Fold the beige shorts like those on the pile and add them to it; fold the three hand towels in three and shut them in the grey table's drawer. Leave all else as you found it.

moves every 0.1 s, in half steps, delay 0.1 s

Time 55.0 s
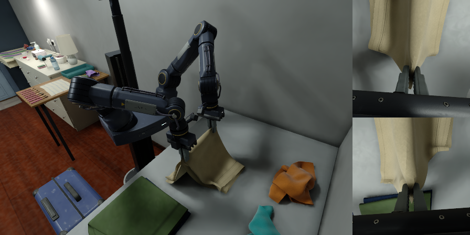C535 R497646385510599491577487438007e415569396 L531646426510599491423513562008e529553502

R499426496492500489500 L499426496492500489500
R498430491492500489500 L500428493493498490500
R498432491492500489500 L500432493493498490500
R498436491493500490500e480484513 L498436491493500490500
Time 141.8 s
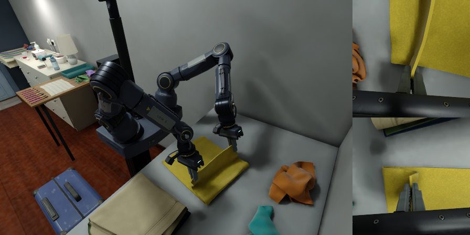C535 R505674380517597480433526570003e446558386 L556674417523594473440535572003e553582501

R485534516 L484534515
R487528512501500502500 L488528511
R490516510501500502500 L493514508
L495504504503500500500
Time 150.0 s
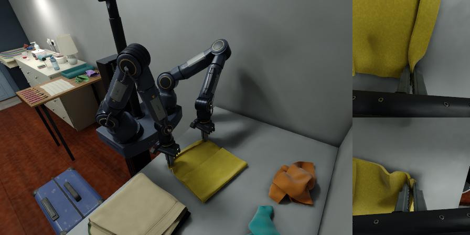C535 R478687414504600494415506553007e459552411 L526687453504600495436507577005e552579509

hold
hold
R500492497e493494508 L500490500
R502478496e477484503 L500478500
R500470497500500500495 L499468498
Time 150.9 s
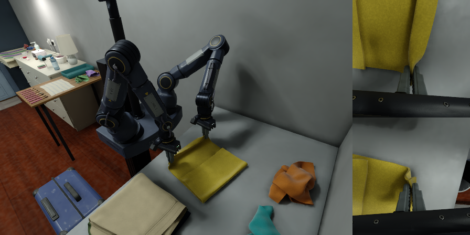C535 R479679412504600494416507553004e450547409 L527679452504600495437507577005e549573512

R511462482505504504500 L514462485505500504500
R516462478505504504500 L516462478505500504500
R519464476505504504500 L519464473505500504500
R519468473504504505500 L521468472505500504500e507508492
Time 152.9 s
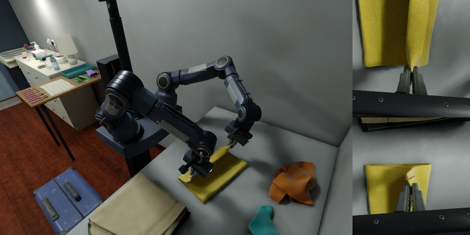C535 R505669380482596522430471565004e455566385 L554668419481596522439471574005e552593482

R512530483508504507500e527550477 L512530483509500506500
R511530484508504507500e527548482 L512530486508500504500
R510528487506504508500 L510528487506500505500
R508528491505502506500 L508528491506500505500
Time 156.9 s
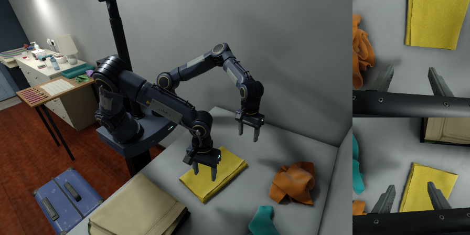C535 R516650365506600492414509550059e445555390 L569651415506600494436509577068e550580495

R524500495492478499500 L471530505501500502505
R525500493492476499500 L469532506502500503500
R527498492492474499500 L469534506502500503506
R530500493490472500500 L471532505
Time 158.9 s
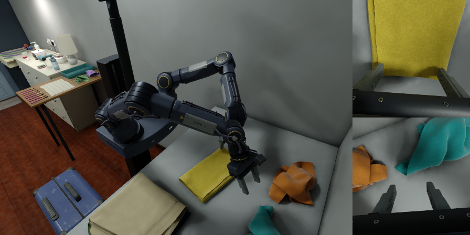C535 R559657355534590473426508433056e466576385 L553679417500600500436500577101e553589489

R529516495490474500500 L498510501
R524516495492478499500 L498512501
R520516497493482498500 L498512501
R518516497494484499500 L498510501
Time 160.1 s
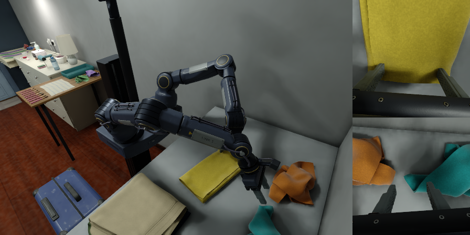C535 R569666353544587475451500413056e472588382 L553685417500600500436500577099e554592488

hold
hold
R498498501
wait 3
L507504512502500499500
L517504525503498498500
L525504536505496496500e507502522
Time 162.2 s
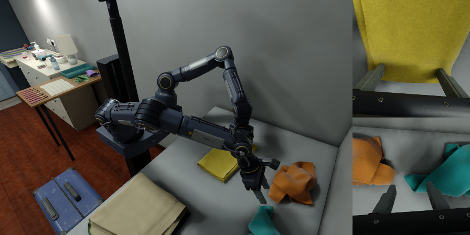C535 R570666353544587475451500413056e472588383 L574685445511599511430500571099e555586504

L539502558508496494500
L539502558508494494500
L537504555507494492500e503504520
L535502553507496492500
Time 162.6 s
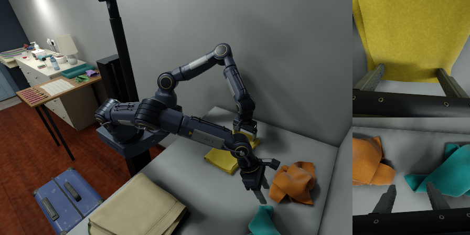C535 R570666353544587475451500413056e472588383 L583684458515597517427499569099e555584511

L534502552508496494500
L533502550508496494500
L529502545506496495500
L528502544506496495500
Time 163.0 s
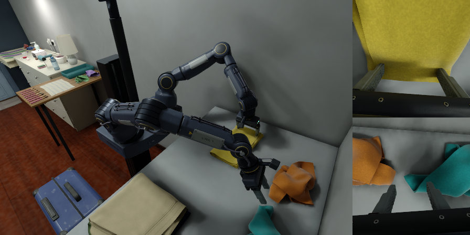C535 R570666353544587475451500413056e472588383 L590684466519596521426500567099e554583513

L526502541506496495500
L525502536
L523502533505498496500
L513502523e503508508
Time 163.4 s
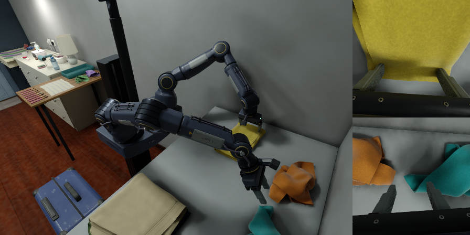C535 R570666353544587475451500413056e472588383 L596684474521595525424500565099e554582516

L504502512502498499500
hold
hold
R512512499500506500495 L497494502502500499497
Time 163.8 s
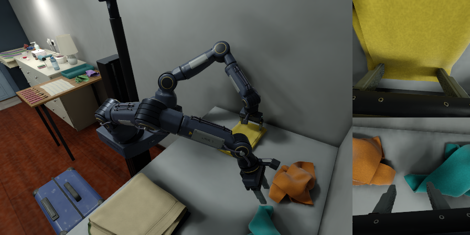C535 R570666353544587475451500413056e472588383 L597684476522594526423500564099e554583517

R525528496501514502489 L494484499502500499494
R532538496501518502500 L493476498500500500500
R532538493501522502483 L491470494500500500490
R530538493501524502500 L488466494500500500494
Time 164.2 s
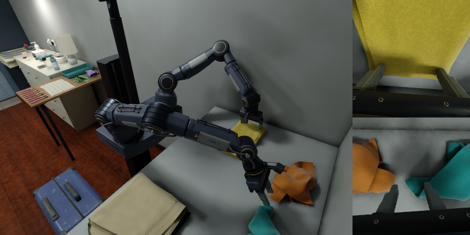C535 R574671352541587473444500417045e478595386 L597682476522594526423500564098e553581517

R526536495501524502500 L487462492
R515530496501520502500 L486460491496500501500
R504524499500514500500 L483460488492498503494
R496518498 L480460487488496504500
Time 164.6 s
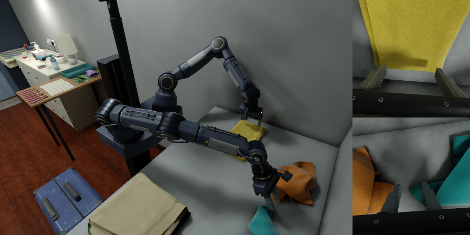C535 R580680351534588468431500428038e487612395 L595674474522594525424501564092e551576518

R496518501500502500497 L479458486486496505487
R496516498500500500500 L476458485486496505500e485482524
R496516501 L474458485486496505495e485484524
R494512499 L471460485485498504500
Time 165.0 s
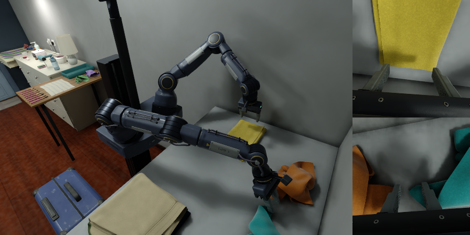C535 R580684351533588467429500430035e488618397 L590665471518597516421504562076e546570524

R494510499 L471460485485498504497
R493508500 L472464486486496505500
R492510499 L475466487489496506500
L475470487491498504500
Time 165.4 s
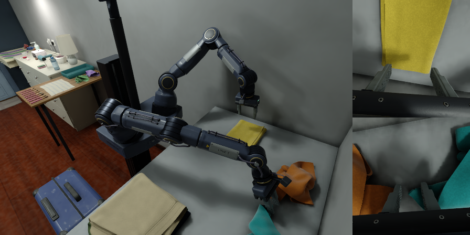C535 R580685351533588466429500430035e488619397 L585658468515599507420508560073e543566527

R492510496 L479474488492498503500
L487484492
L493494498498500501497
hold
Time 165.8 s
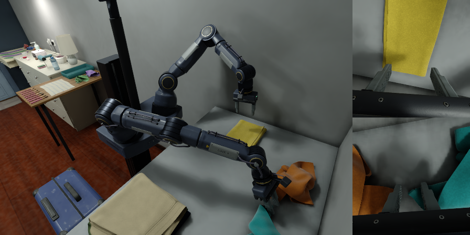C535 R580685350533588466429499430035e488619397 L581653466512599502419509558073e540564529

R493510500
hold
hold
hold
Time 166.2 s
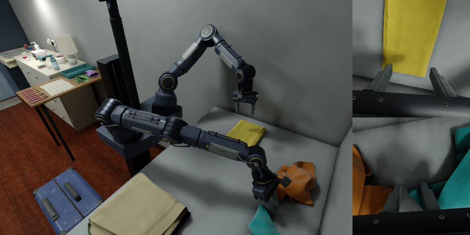C535 R580685350533588466429499430035e488619397 L581653466512599501419509558070e540564529

hold
hold
hold
L496498498
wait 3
R494510499495500506500
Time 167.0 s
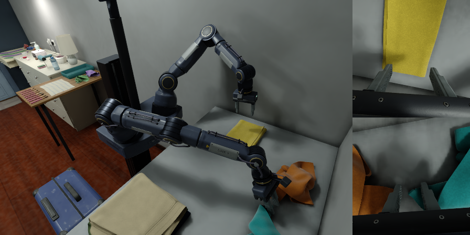C535 R580685350533588466429499430035e488619397 L581653466512599501419509558070e540564529

R493510500492500509493
R491508504493500508500
R488508501496500505484
R489506498
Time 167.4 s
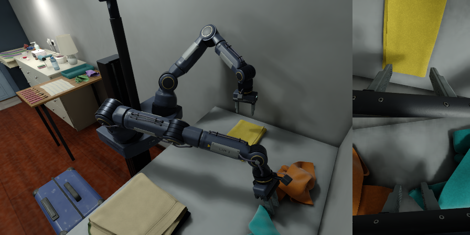C535 R580686350529588461429492430033e490625402 L581653466512599501419509558070e540564529

R490506500501500502486
R492506499
R493506500503500500494
R492506499
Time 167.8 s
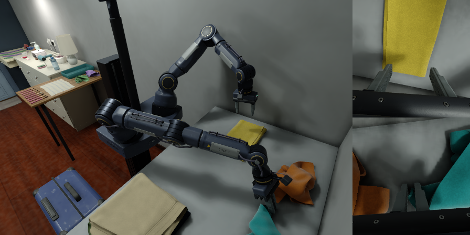C535 R579685349528588461429491430004e490626402 L581653466512599501419509558070e540564529

R493506500
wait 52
R493504500
hold
R494504502500500500500
hold
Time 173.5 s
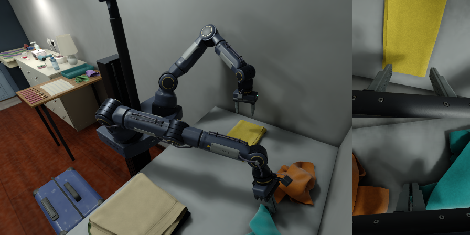C535 R579685349528588461429491430004e490626402 L581653466512599501419509558070e540564529

hold
R492492499e492462479 L489492496497500502500
R489478498502498499500e485434464 L481488494494500505500
R484466495503498498500e483432465 L475486494492500509500
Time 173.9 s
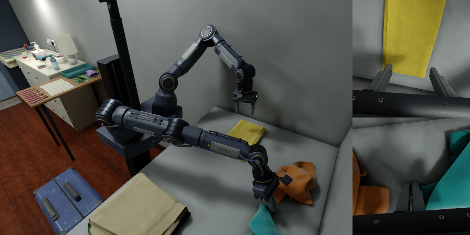C535 R579684348528588461429491430003e490623400 L580652465511599500419509558070e539564529

R484460499e483444470 L477486493493502510500
R483462500503498498500e483450475 L477488493491502512500
R486456501e483454480 L477484493490500510500
R484452499503498498500e481456484 L474484495491500512500
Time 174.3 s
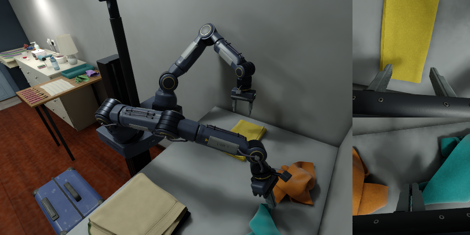C535 R576676348530588463430494429003e486608393 L576649464503600493419506558070e538563531

R483450500503498498500 L474484495491502512500
R481448502505498496500 L475484494490502513500
R480446503505498496500 L475482494490502513500
R482442503503496498500 L475482494490502513500
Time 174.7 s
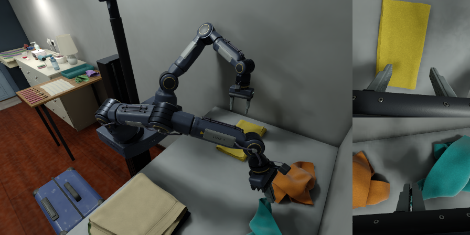C535 R573666348532588466431497427003e481597390 L571646463494599487419503559070e537562534

R482438506503496498500 L475482497490500513500
R482436509 L476480498490500513500
R479432508502498499500 L479480498488500511500
R478426511500496497500 L482478499487500510500
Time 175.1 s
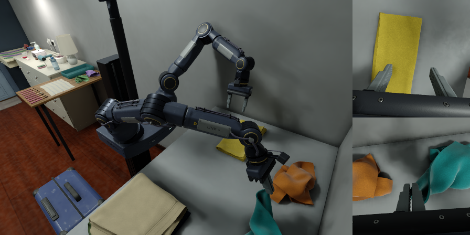C535 R570653350534588468433499426003e475587388 L566642462485597479419500559070e535562537

R474424512 L480480500489500508500
R472418513499498498500 L480478500489500508500
R471414515500496500500 L483478500489500508500
R468412517500496500500 L483478500489498508500
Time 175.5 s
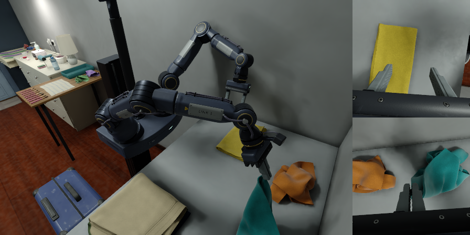C535 R565636352537587468435500424003e468575389 L563638462479593471419500559070e533561541

R466408518499496498500e460456503 L483478500489498508500
R464408519 L483478500488500507500
R464408519500498500500 L483478500489500508500
R464408522499496498500 L483476500487500510500e497506520
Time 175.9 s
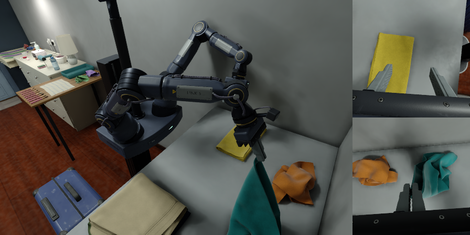C535 R558617356538587468436500423003e460565390 L560634462474589463419500558070e530561545

R464410522499496498500 L486476501487498510500e497506520
R498502501500500500500 L498498501500500500500
hold
R511534492
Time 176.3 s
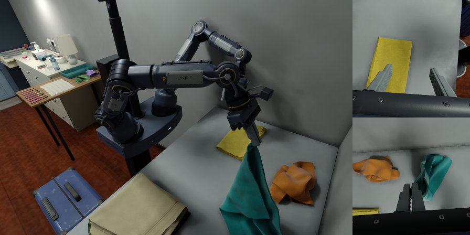C535 R555610359539587469438500422003e454559392 L558632462472587460419500558070e530561546

hold
hold
L497500502
hold
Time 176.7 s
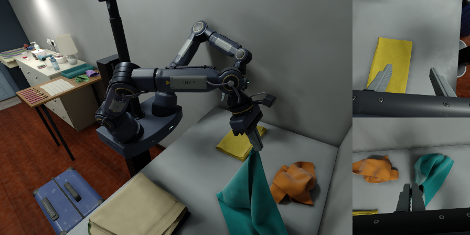C535 R556610358539587469437500422003e456560392 L558632462471587460419500558070e530561546

hold
hold
hold
hold
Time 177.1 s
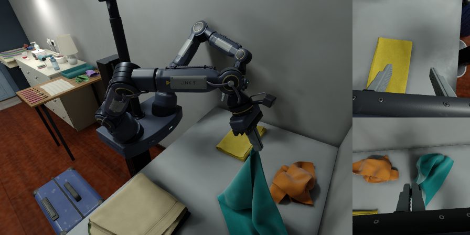C535 R556610358539587469437500422003e456560392 L558632462471587460419500558070e529561546

hold
hold
hold
hold
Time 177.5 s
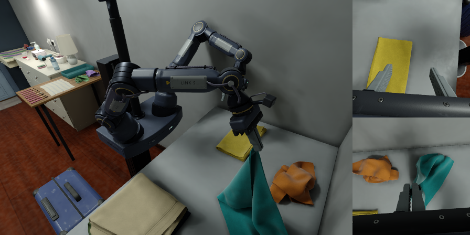C535 R556610358539587469437500422003e456560392 L558632462471587460419500558070e529561546

hold
hold
hold
hold
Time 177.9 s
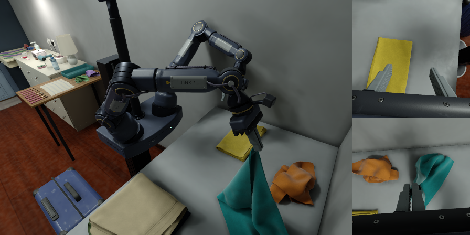C535 R556610358539587469437500422003e456560392 L558632462471587460419500558070e529561546

hold
hold
hold
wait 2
Le497490490
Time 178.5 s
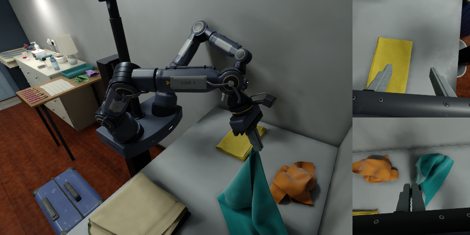C535 R556610358539587469437500422003e456560392 L558632462471587460419500558070e529561546

Le486474475
Le480468467
Le478468464
Le481472464
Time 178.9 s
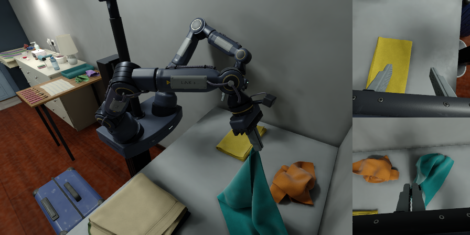C535 R556610358539587469437500422003e456560392 L558632462471587460419500558070e527556542

Le483474468
Le484478469
Le487480470
Le487484470
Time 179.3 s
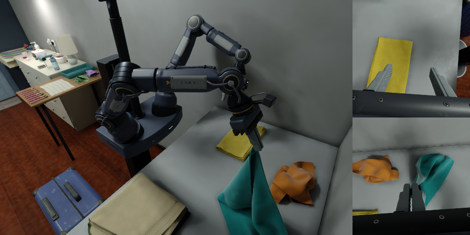C535 R556610358539587469437500422003e456560392 L559632462472587460419500558070e522551535

Le488486471
Le489488473
Le489488473
Le491488474
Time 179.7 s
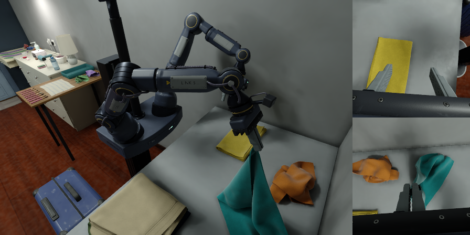C535 R556610358539587469437500422003e456561392 L559632462471587460419500558070e519547529

Le491490474
Le491490472
Le491492472
Le491492472
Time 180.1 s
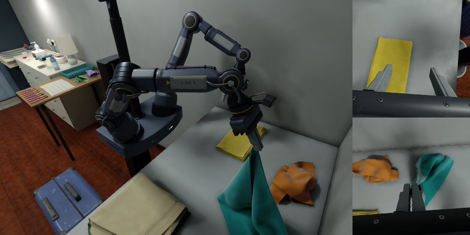C535 R556610358539587469437500422003e456561392 L559632462471587460419500558070e516544522

Le491492472
Le493492470
Le491492469
Le490494467
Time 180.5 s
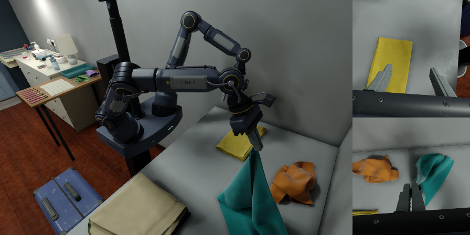C535 R556610358539587469437500422003e456560392 L559632462472587460419500558070e514543518

Le491496464
Le488496461
Le489496458
Le489498456
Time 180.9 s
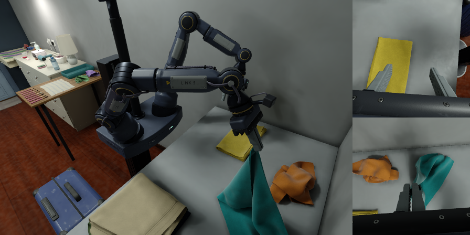C535 R556610358539587469437500422003e456561392 L559632462472587460419500558070e512542511

Le491498462
hold
hold
hold
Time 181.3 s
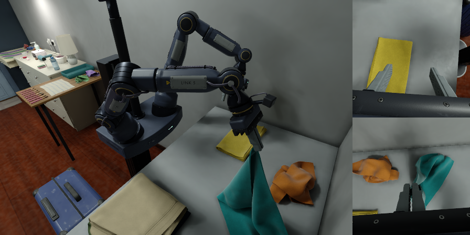C535 R556610358539587469437500422003e456560392 L558632462472587460419500558070e510541505

hold
R491476504 L494494499498500501500
R486454511499498498500 L493490498495500504500
R481438514498498497500 L492486499492500503500
R478438517498498497500 L492486499492498503500
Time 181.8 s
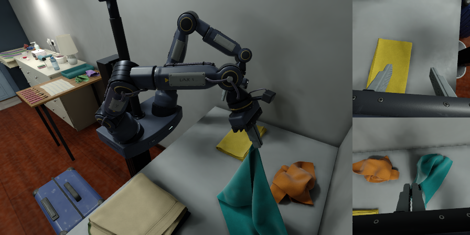C535 R554604359539586468438500422003e453557393 L558631461470586458419500558070e510541506

R479434518498498497500 L489484498494498505500
R477432520498498497500 L488484497492500506500
R475430524499496496500 L488482497492500506500
R473428528 L489482498492500506500
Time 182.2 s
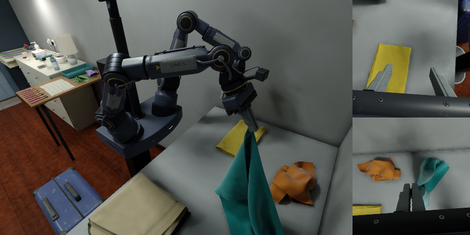C535 R550592362542585468439500421003e449554395 L556628461468583454418500558070e510541508

R471426527498498497500 L488480497489498506500
R470426530498498497500 L488480497489498506500
R470428533498496497500 L485480496490500507500
R468428534498496497500 L485480496489500508500
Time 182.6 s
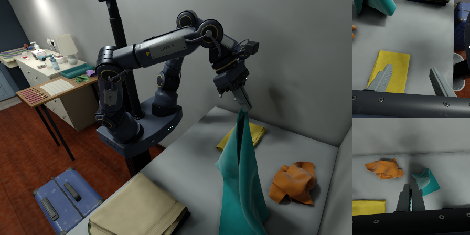C535 R545577368544584468441500420003e444549399 L554624460465578448418501557070e509540510

R467430535496496495500 L485478496489498508500
R466434538496496495500 L483478498489498508500
R465440539498496497500 L483478498489500506500
R466442541498496497500 L485478496488500507500
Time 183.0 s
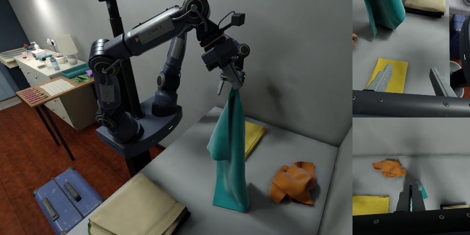C535 R539563376548581467443500418003e438545403 L551620460461572442417500556070e509540513

R467448543498496497500 L485478496489500508500
R468448547498496497500 L485478496489500508500
R467452550499496498500 L483478498489500508500
R470456550499496498500e486494511 L483478498489500506500
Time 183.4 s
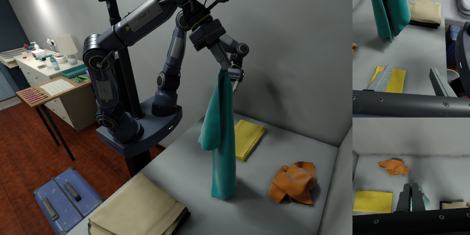C535 R532551385551580467446500416003e433542407 L549616459457564437417500556070e508540515

R471460552498496497500e487494510 L483478498489500506500
R473462551499496496500 L483480498490500507500
R471464552 L484480499490500507500
R475470549499496498500 L484482499490500507500
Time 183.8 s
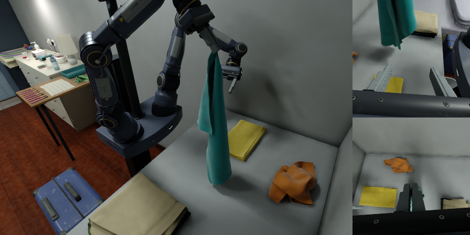C535 R526542397554578468448500414003e429540410 L545611458454556431417500556070e507540518

R476476548 L486482498491500504500
R477478545499498498500 L487484500491500504500
R479478541498498497500 L487484500494500505500
R481482537499496498500 L489486498494500505500
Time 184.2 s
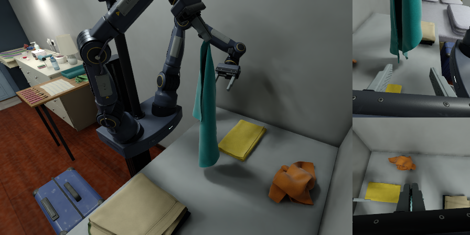C535 R521537407555577468450500413003e427538413 L543608458452549428417501556070e506539520

R487490522
R494496509
L497498500
hold
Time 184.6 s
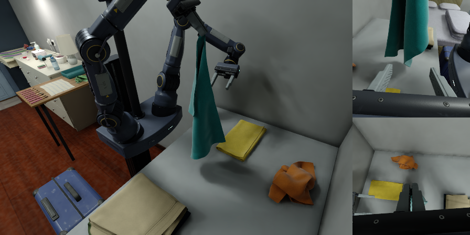C535 R519535411556577469451500413003e427538414 L542606458451547427417500556070e506539520

hold
hold
R494498499
hold
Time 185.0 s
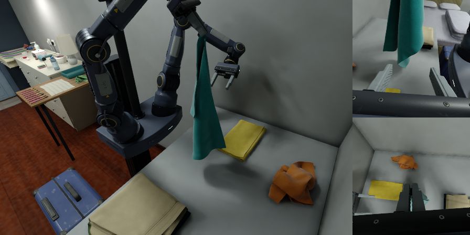C535 R519535411556577469451500413003e427538414 L542606458451547427417500556070e506539520

hold
hold
hold
hold
